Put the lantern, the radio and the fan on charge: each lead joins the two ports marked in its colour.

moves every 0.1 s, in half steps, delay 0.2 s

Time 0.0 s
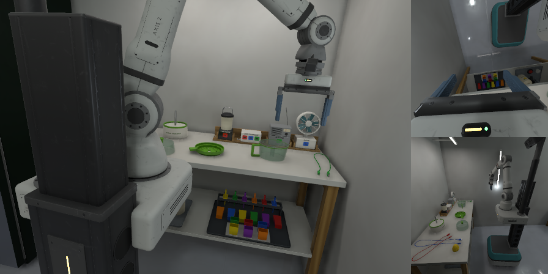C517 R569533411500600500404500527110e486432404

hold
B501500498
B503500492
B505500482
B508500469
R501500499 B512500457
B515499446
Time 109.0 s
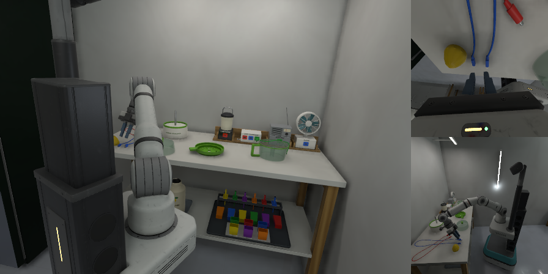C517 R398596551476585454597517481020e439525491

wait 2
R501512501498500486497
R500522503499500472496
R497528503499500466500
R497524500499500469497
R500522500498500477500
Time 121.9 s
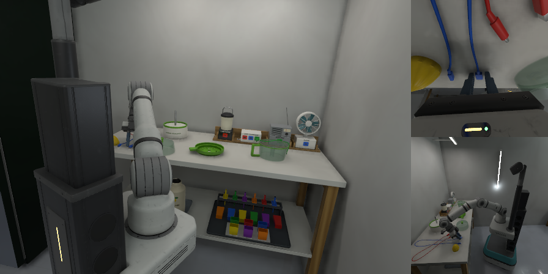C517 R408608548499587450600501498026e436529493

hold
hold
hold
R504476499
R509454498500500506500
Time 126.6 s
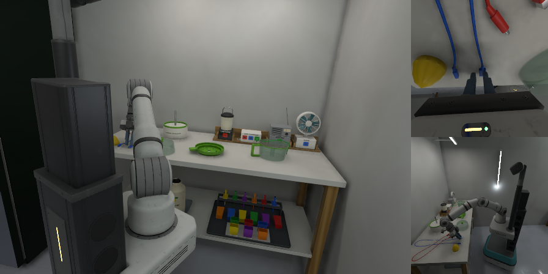C517 R406606548496588453600500491016e436527492

R500504500499500490500
R499502499498500480500
R496500498497500476500
R497498497498500477500
R499498499
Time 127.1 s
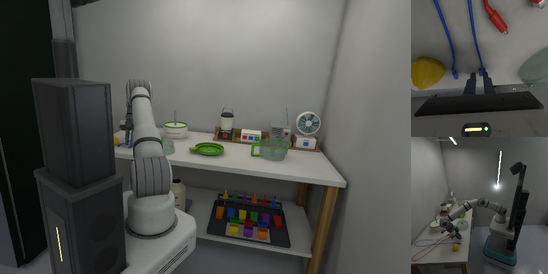C517 R406606548502588452599493491016e434528492

hold
R501498501
hold
hold
hold
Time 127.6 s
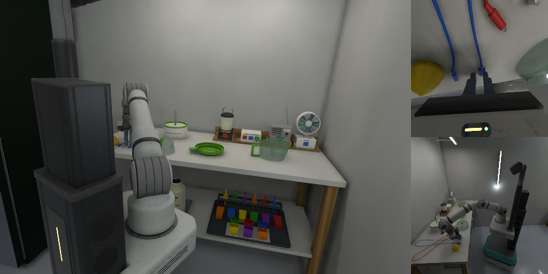C517 R406606548510587452598483491016e432531492

hold
R497500500499500490505
R494502500499500484500
R492502500499500490500
R499500499500500494497
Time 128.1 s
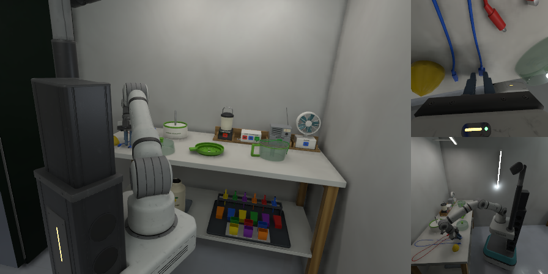C517 R406606548513587451598481491017e431532493

R503500500500500492500
R503500500499500487500
R503500500499500490500
R501500499499500496500
hold
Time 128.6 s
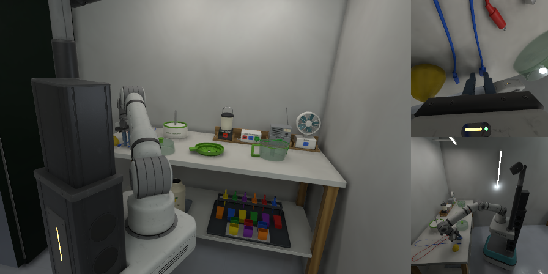C517 R405606548521585451595471491018e428535493

R500500500
hold
hold
hold
R503500500
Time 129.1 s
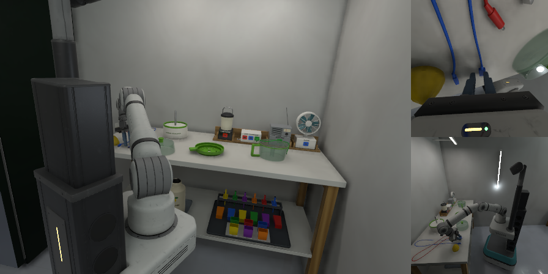C517 R405606548523584451595469491018e427536494

R507500502
R510500502
R508500500
hold
hold
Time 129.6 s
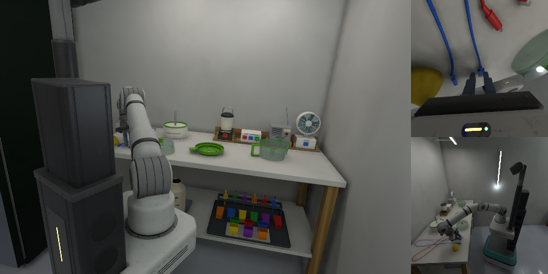C517 R407606548523584451595469491018e428536494

hold
R506500500
R510500499
hold
hold
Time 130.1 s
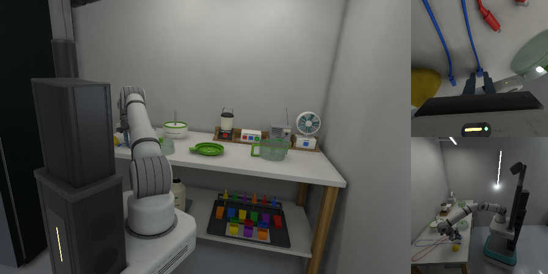C517 R407606548523584451595469491018e428535494

hold
hold
R500504500497496511500
R501508499495492524500
R503508500496494528500
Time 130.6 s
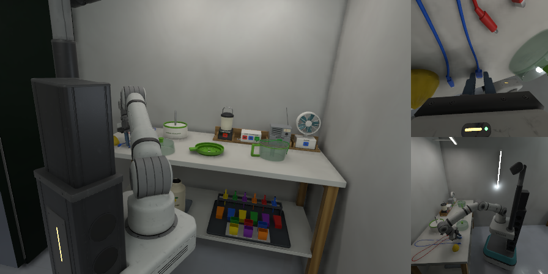C517 R408606548523584451595469491018e429535494

R501506499499496528497
R500506500501500528500
R500506500501500526500
R500506500501500516500
R500504500
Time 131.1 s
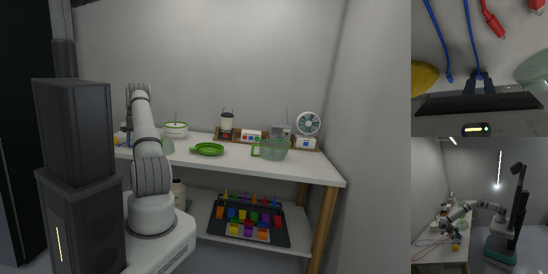C517 R409608548504586450600493496017e435530493

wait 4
R500502500500500500492
R500500500500500500492
R500500500500500500492
hold
hold
hold
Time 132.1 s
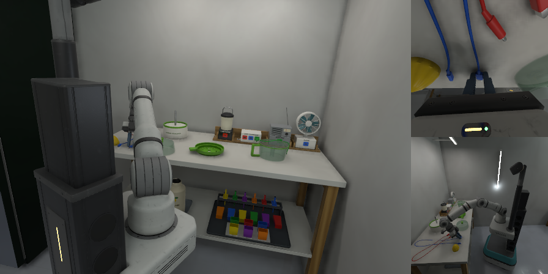C517 R409608548498586450600500496017e437529493

hold
hold
R500500500500500500510
R500500500500500500504
R500498500502500490500
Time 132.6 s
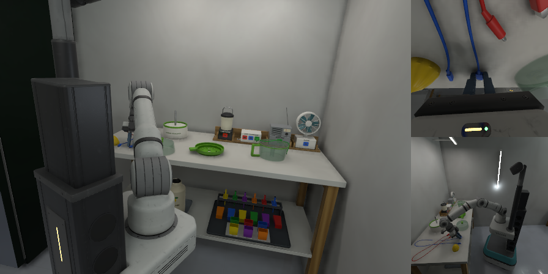C517 R409608548498586450600500496021e437529493

R500496500505500476500
R497494500505500466500
R500492500502500463500
R500494500500500470500
hold
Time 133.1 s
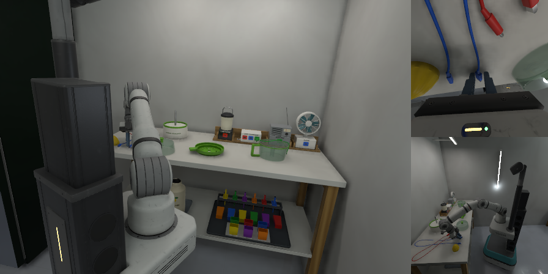C517 R409607548514587452598482495020e433530493

hold
hold
R500500500
R500498500
R500490500
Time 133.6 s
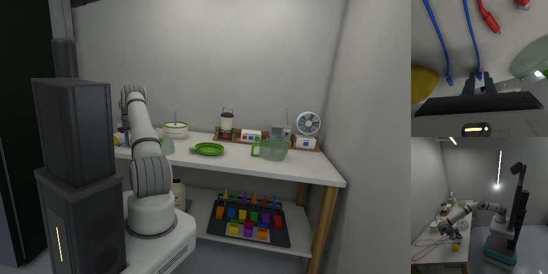C517 R409607548522585452596473495020e429533493

R500482500
R497478500
R492482497501502504497
R481494493502506517500
R478504490500506524500
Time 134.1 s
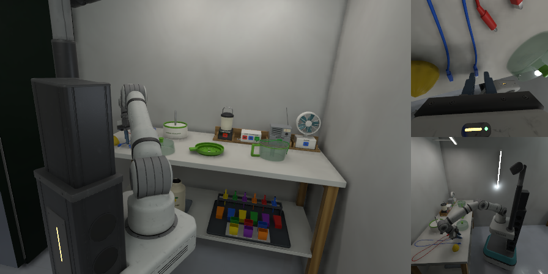C517 R408603548521585452596473495020e430533493

R485508495499504520500
R494510500499502511500
R500508500501500504500
R501506499501500504500
R504504499500500506500
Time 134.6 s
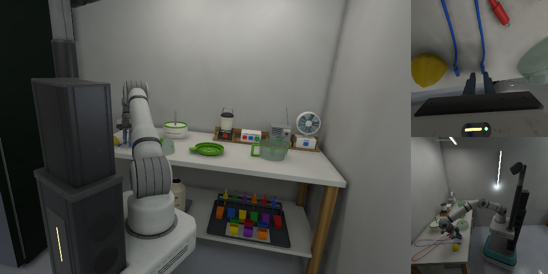C517 R405604547507587452599487492017e432529491

R507506499501500507500
R510506499502500509500
R513508499501500510500
R513512499500500508500
R508516500500500508500
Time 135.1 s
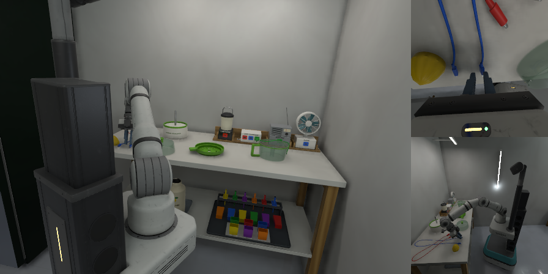C517 R406604547502588453599494492018e434526491

R504518499500500508500
R504512499
hold
hold
hold
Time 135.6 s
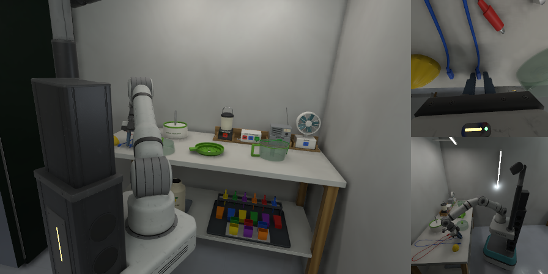C517 R408607546496588453600500492017e437525491

hold
R500496500
R497482500500500497500
R493472501500500494500
R482478500501502483500
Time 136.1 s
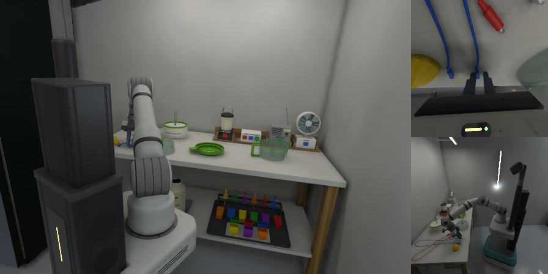C517 R408607546497588453600499492017e437525491

R473494503499502474500
R473506503498500477500
R484510501499500484500
R493510498499500493500
R497514500
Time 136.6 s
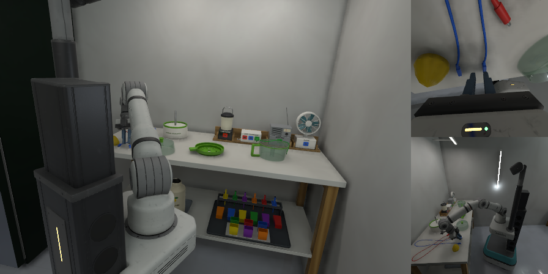C517 R403604547511587452598483491017e431530491

hold
hold
R500498503
R498492507
R498492513
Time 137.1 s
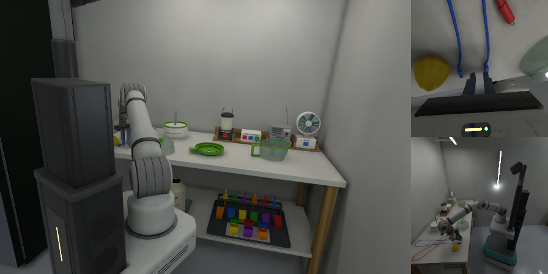C517 R402605547512587452598481491018e429532492

R496496517
hold
hold
R500498500
hold
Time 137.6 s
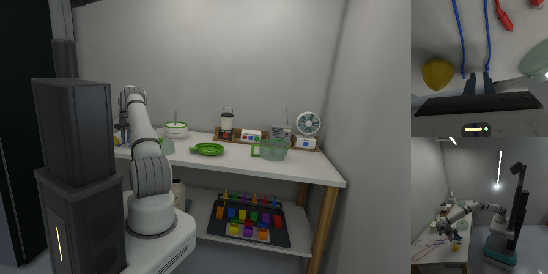C517 R402604550512587452598481491017e429535494

hold
R503500500
R504502499
R504506499
R501508499
R500506500
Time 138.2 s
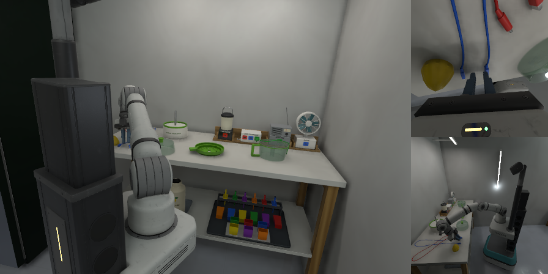C517 R402604550512587452598481491017e429535494

hold
hold
hold
R501502499
R503502500
